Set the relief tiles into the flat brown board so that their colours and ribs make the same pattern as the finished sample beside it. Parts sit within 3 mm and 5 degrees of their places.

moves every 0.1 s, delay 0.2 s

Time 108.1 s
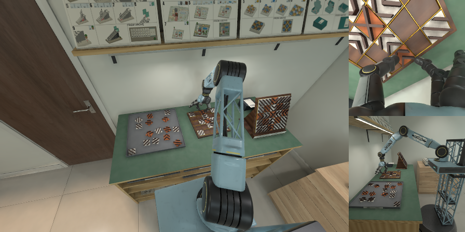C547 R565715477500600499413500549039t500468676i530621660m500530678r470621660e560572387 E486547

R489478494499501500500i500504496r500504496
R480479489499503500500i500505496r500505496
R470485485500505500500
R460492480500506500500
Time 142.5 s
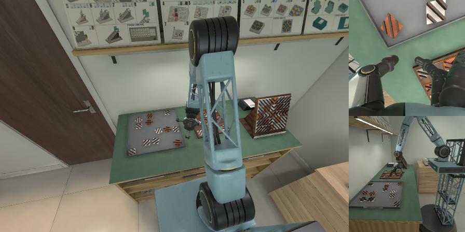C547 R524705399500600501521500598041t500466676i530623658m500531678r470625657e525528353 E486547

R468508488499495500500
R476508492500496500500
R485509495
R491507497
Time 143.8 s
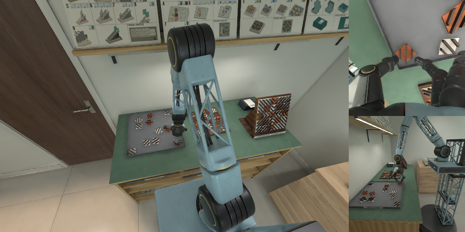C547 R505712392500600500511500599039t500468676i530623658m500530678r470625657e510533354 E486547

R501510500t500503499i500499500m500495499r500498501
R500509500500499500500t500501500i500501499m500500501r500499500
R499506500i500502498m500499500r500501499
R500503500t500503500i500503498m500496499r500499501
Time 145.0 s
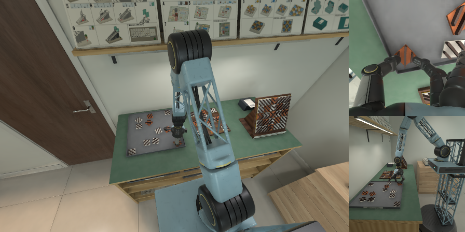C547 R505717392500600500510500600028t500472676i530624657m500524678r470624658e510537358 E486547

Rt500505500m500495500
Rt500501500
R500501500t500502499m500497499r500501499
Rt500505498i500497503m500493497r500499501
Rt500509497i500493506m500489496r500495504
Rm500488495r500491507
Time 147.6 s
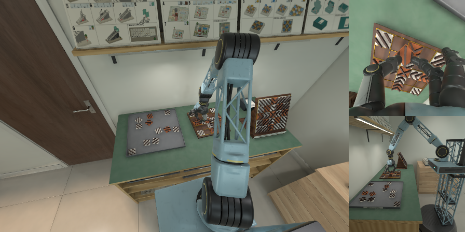C547 R554703438500600499442500582021t500476676i530595676m500520678r470594676e552541368 E486547

R542503538501483500500
R539504535501484499500
R534503530501487499500
R525504524501490500500
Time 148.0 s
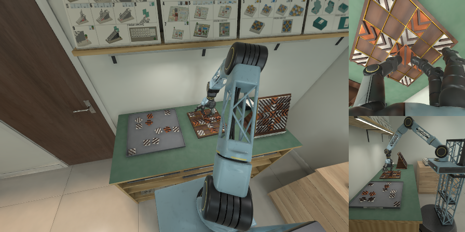C547 R571704454499600499424500565021t500476676i530595676m500520678r470594676e565551373 E486547

R518506518501492500500
R513507511501495500500
R506507507500497500500
R502506503
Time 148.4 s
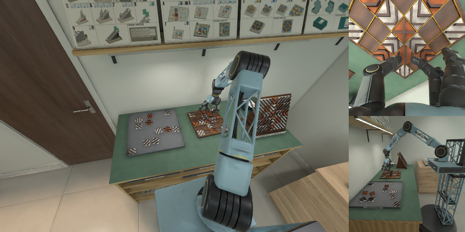C547 R582706465500600500415500552021t500476676i530595676m500520678r470594676e573560377 E486547

R500505501
R500503500501500499500
R500502500
hold
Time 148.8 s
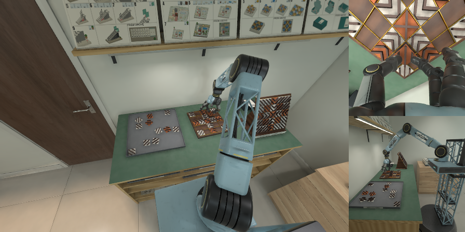C547 R584709467500600499413500550021t500476676i530595676m500520678r470594676e575563379 E486547

hold
hold
hold
R500504499
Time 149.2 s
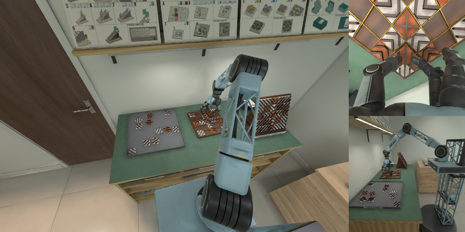C547 R584709467500600500413500550021t500476676i530595676m500520678r470594676e574563379 E486547

R499508498501499500500
R499511498
R499510499
R500508500
R500507500
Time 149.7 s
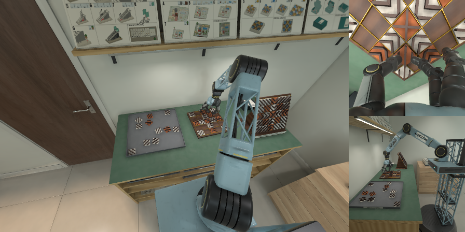C547 R584712466500600501413500549021t500476676i530595676m500520678r470594676e574564380 E486547

R500504500
R500502500
R500501500
hold
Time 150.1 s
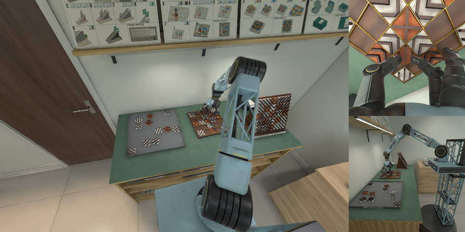C547 R584715466500600501413500549021t500476676i530595676m500520678r470594676e574566381 E486547

hold
Rt500508497i500502499m500489496r500503499
R500500500t500503499i500514492m500496498r500514493
Rt500498499i500522487m500503499r500519489
Rt500496500i500518489m500505500r500521487
R500499500i500516489m500506500r500518487
R500498500i500511491m500504501r500512491
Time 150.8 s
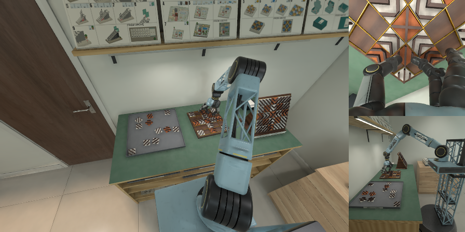C547 R584715466500600501413500549022t500476676i530607670m500521678r470606671e574566381 E486547

R500493499m500501500
R499487499
R494480499500501500500
R487478499500502500500
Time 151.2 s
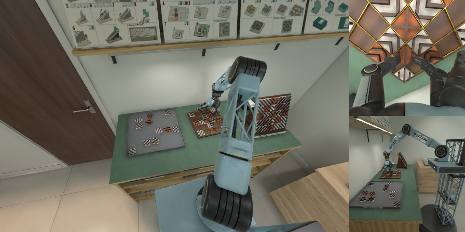C547 R584714466500600501413500549030t500472676i530623658m500526678r470624658e574565380 E486547

R475479497500505500500r500502498
R464484494499507500500
R453491493499509500500
R445497493499510500500
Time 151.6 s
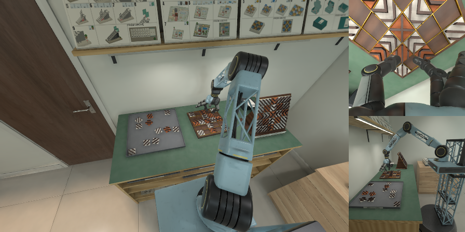C547 R578706466500600501414500552030t500472676i530625657m500526678r470623658e571559378 E486547

R442500493500510500500
R441500492500510500500
R442499491500511500500
R442499492500511500500
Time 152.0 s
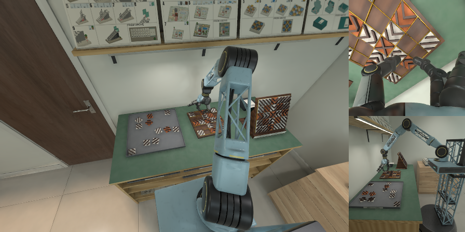C547 R558703463500600501422500563030t500472676i530625657m500526678r470623659e557554377 E486547

R442500492500510500500
R442500492499510500500
R442499492499510500500
R442499492500511500500
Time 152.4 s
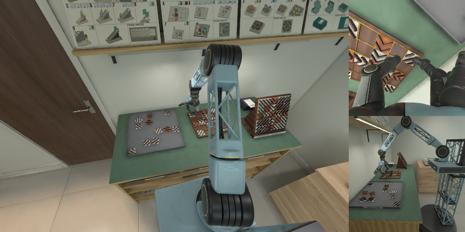C547 R534703459501600501433500574030t500472676i530625657m500526678r470623659e542551377 E486547

R442500492500511500500
R441500492500510501500
R442500492500510501500
R442500492500510500500
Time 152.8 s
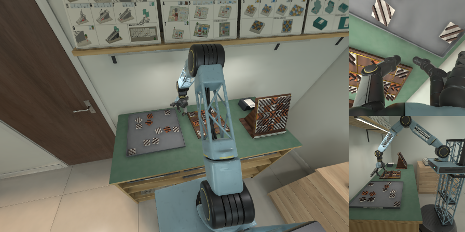C547 R510703455501600500445500584030t500472676i530625657m500526678r470623659e526551375 E486547

R442499492500511500500
R441500492500510500500
R443501492500510501500
R442502492500510501500
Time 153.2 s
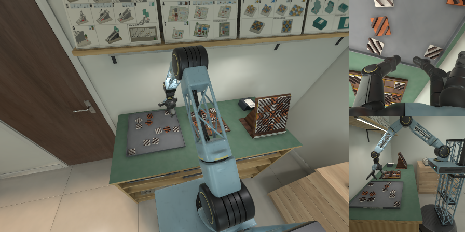C547 R487703452501600500458500591030t500472676i530625657m500526678r470623659e511552372 E486547

R442506492500511500500
R442510493500511500500
R448511493500509500500
R455508494500508501500
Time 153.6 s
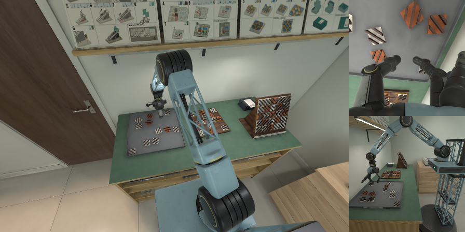C547 R463704449500600500472500596030t500472676i530625657m500526678r470623659e496556369 E486547

R465507495501506501500
R473508496501505501500
R483509497500503500500
R491507499
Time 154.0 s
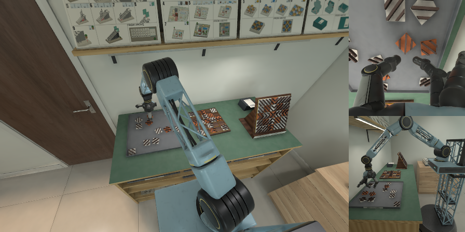C547 R444708446500600500484500599030t500472676i530625657m500526678r470623659e484563367 E486547

R497505500
hold
hold
R500500499
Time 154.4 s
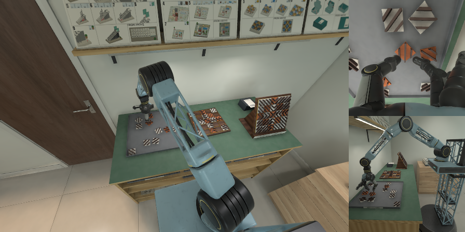C547 R439711445500600499487501599030t500472676i530625657m500526678r470623659e481566367 E486547

hold
hold
R500506500
R500512499
